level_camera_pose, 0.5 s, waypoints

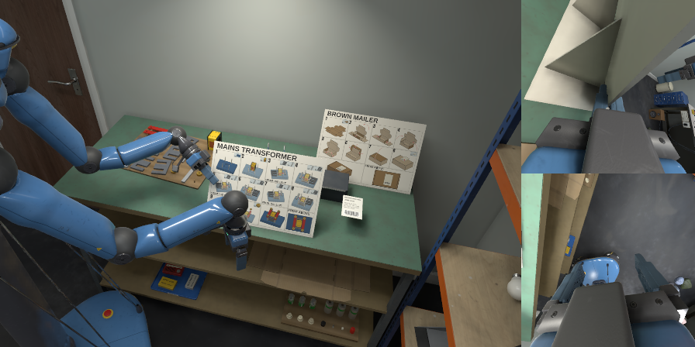R -42 954 715, 0 100 0, 38 0 -93, 94. L -136 941 1043, 68 56 -48, -19 -50 -85, 8. Base. Camera 1936, 3 65 76, 100 -4 0
R489739429500600500538500407094 L466735511568556452481450415008 B500500500

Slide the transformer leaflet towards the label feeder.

R490739429500600500538500407094 L489735489571555457487450414000
